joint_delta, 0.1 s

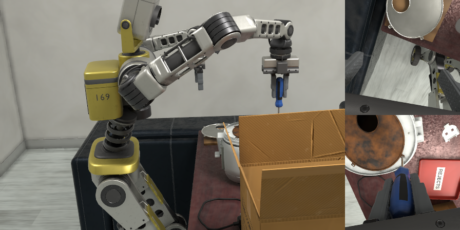R joints 126 13 -127 74 -47 80 140, 501 -89 321, -3 -1 -100, 99 -10 -3, 24. L joints 132 98 -120 128 93 -103 31, 287 391 241, 0 0 -100, 0 -100 0, 110. Torso joints 397. Base. Camera 97 -1621 817, 3 94 -33, 100 -6 -7

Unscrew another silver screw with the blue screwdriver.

R489518524524466495369476 L500498500499501500500500
